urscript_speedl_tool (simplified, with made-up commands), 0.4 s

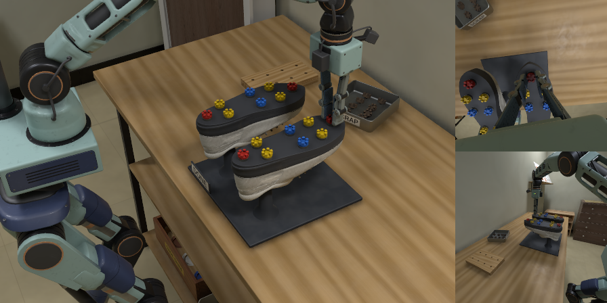R 182 824 1176, 0 100 1, 59 0 -81, 22. Base. Camera 1044, -3 62 79, 100 6 0

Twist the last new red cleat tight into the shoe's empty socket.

speedl(in_tool([0.000, 0.002, 0.002, 0.01, 0.00, 2.04]), a=5)
rq_move(255)
set_base([0.000, 0.000, 0.000])
